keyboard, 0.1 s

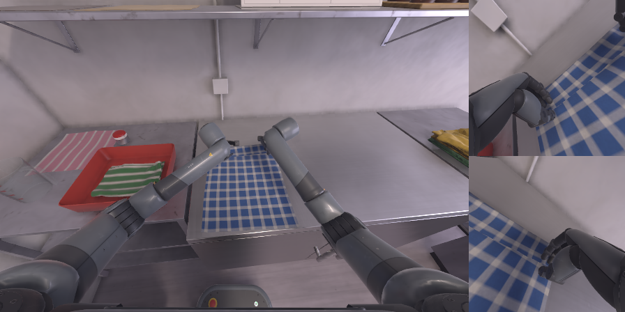R 166 529 554, 0 100 -2, -2 2 100, 14, tips 17 31 123, 25 62 125, 6 62 125, -14 62 121. L -68 531 529, -1 100 -1, 3 -1 -100, 13, tips 17 -32 124, 25 -62 124, 6 -62 125, -14 -62 121. Base. Head 0 46. Camera 557, 0 72 70, 100 0 0

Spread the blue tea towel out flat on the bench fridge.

R> f3 x1 L> f3 x1
